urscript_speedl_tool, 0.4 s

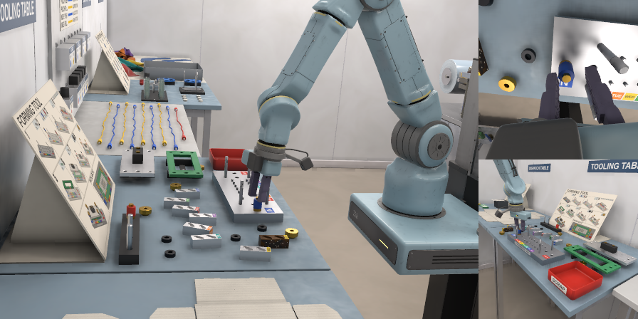R 76 419 1185, -12 99 -6, -48 0 87, 30. Base. Camera 480, 2 27 96, 100 -7 0

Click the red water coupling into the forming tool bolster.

speedl(in_tool([0.144, 0.029, -0.126, 0.00, 0.00, 0.00]), a=5)
rq_move(148)
set_base([0.000, 0.000, 0.000])
